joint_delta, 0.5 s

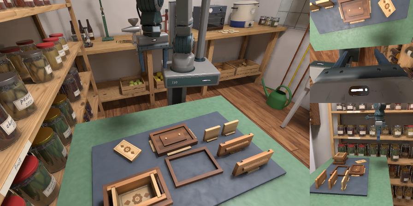R joints 19 10 -9 108 2 62 -41, 441 -195 282, -1 0 -100, 22 -98 0, 80. Torso joints 479. Base. Camera 1031 -204 516, -82 1 -57, 4 100 -5

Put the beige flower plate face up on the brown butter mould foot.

R546684531364512449310500 B500500500
